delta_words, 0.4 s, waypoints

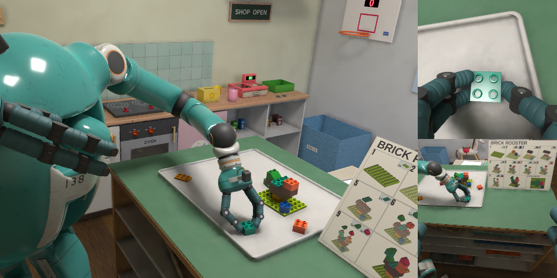R -152 179 424, 69 46 56, 64 -2 -77, 126, tips 0 -75 146, 12 74 147, -12 74 147. L 130 564 829, 30 82 -48, -91 10 -40, 26, tips 0 21 146, 12 -22 147, -12 -22 147. Base. Camera 591, 2 38 93, 100 -6 0

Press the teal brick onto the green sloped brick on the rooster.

R right 0 L right 12 up 40 away 31 ccw 2 close 16t500479491i500516494m500517494 B500500500
